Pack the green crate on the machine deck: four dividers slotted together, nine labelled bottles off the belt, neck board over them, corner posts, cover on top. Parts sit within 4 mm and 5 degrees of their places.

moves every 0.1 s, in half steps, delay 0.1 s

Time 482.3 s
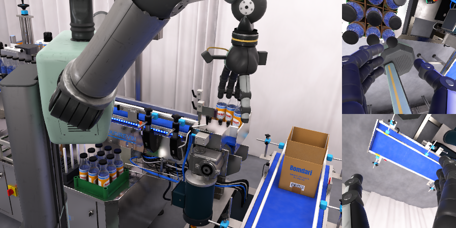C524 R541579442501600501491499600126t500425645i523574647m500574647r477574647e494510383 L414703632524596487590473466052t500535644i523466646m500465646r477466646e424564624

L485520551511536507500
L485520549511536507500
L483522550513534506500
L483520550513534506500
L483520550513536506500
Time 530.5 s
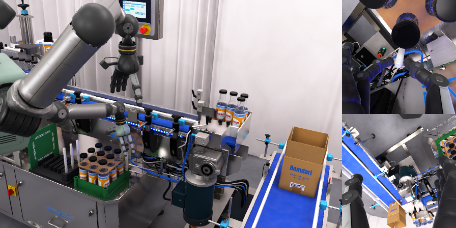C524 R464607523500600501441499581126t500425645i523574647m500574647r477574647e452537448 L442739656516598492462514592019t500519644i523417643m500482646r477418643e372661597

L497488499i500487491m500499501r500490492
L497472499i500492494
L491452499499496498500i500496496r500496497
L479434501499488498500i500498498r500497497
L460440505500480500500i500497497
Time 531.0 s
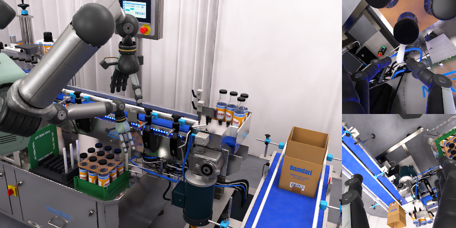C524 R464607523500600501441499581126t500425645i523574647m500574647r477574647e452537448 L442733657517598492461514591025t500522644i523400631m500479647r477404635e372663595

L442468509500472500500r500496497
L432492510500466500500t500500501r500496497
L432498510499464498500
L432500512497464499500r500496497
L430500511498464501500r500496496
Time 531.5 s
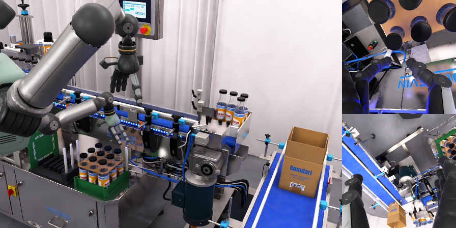C524 R464607523500600501441499581126t500425645i523574647m500574647r477574647e452537448 L427725659520598497439514578025t500522645i523400632m500479647r477401633e364672587

L430500513500464500500
L432500512500464500500r500496496
L432498510500464500500r500497498
L432498510500464500500
L432500510498464501500r500497497
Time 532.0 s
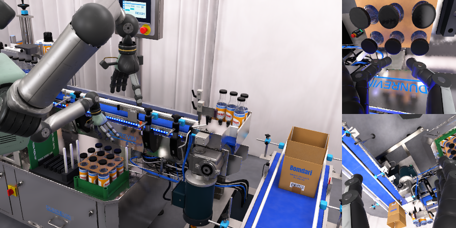C524 R464607523500600501441499581126t500425645i523574647m500574647r477574647e452537448 L408725662520598504416515552025t500522645i523400631m500479647r477400632e355679581

L430500513498464501500
L430500513500464500500r500499499
L432498512500466500500
L430500511500464500500
L432500510500464500500
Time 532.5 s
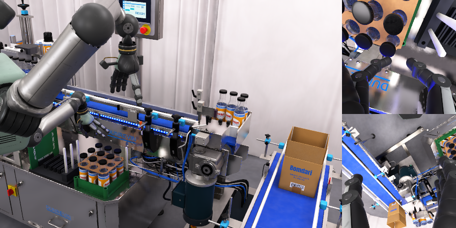C524 R464607523500600501441499581126t500425645i523574647m500574647r477574647e452537448 L389725666518598509403516521025t500522645i523400631m500479647r477397629e347682577

L438500510500468500500
L444498510500470500500
L454498509500476500500
L468500504500484500500
L484498501500492500500
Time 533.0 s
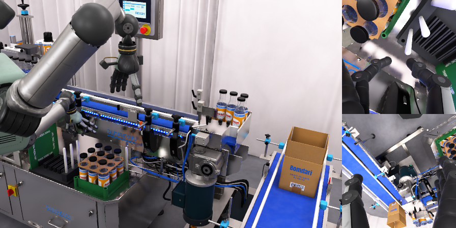C524 R464607523500600501441499581126t500425645i523574647m500574647r477574647e452537448 L373726669515598514402516491025t500522645i523400631m500479647r477397629e340684575

L494498500
L497498499
L499498498500500500500
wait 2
L499512498498498501500
L499528498
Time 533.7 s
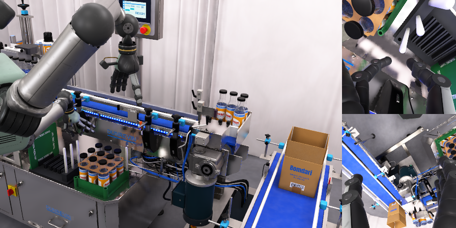C524 R464607523500600501441499581126t500425645i523574647m500574647r477574647e452537448 L371726669515598515402516488025t500522645i523400631m500479647r477397629e339685575

L499536498498498501500
L501538496
L501532496500498500500
L499522498
L499512498
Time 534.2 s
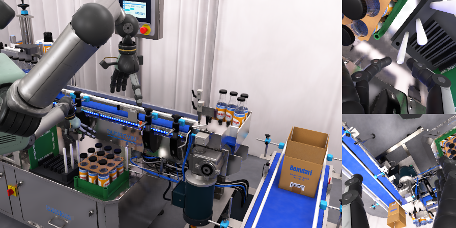C524 R464607523500600501441499581126t500425645i523574647m500574647r477574647e452537448 L371735669514598513402516485025t500522645i523400631m500479647r477397629e340685574

hold
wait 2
Lt500496500i500498498m500504500
Lt500494500m500506500
hold
Lt500494500i500497497m500506500
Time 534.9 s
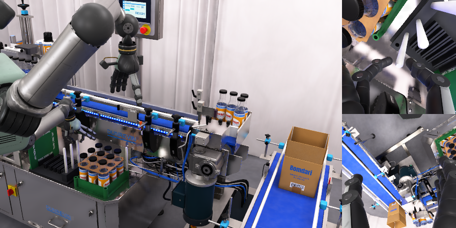C524 R464607523500600501441499581126t500425645i523574647m500574647r477574647e452537448 L371737669514598513402516485020t500519645i523400632m500482647r477397629e340685574

Lt500494500m500506500
Lt500494500m500506500
Lt500495498i500497497m500508497r500501501
Lt500487494i500499499m500522489r500505504
Lt500479488i500502502m500533479r500506505
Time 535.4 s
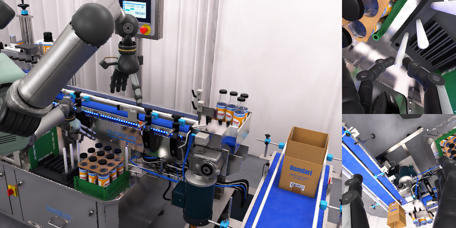C524 R464607523500600501441499581126t500425645i523574647m500574647r477574647e452537448 L371737669514598513402516485010t500514646i523401632m500486648r477398629e340685574

Lt500477487i500505504m500534478r500506505
Lt500476487i500506504m500535478r500506505
Lt500477488i500506504m500535479r500506505
Li500505504r500507505
Li500507504r500507504
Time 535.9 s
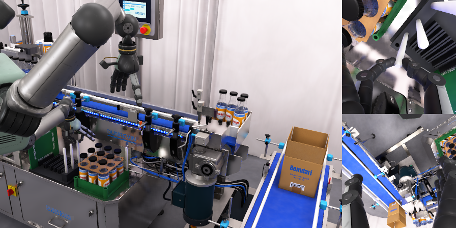C524 R464607523500600501441499581126t500425645i523574647m500574647r477574647e452537448 L371737669514598513402515485007t500513644i523409638m500488646r477406636e340685574

L497488499
L497470499i500504502r500505503
L497448499i500504502r500507504
L497430499i500505502r500507504
L497430499e489496525
